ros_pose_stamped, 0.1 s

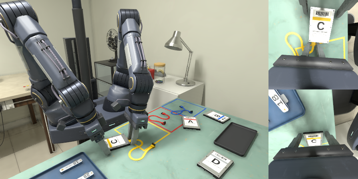R 391 -59 866, 4 34 -94, -99 12 0, 84. L 421 46 864, -2 -17 -99, -99 12 0, 23. Camera 882 -207 1262, -81 47 -35, 50 86 -1
right_pose: {position: {x: 0.3907, y: -0.0591, z: 0.8657}, orientation: {x: -0.655, y: 0.736, z: 0.116, w: 0.128}}
right_gripper: {position: 0.0842}
left_pose: {position: {x: 0.4206, y: 0.0459, z: 0.8642}, orientation: {x: 0.663, y: -0.744, z: 0.057, w: 0.064}}
left_gripper: {position: 0.0228}

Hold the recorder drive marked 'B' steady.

right_pose: {position: {x: 0.3912, y: -0.0591, z: 0.8674}, orientation: {x: -0.655, y: 0.736, z: 0.116, w: 0.128}}
left_pose: {position: {x: 0.4207, y: 0.0460, z: 0.8659}, orientation: {x: 0.663, y: -0.744, z: 0.057, w: 0.063}}
left_gripper: {position: 0.0278}
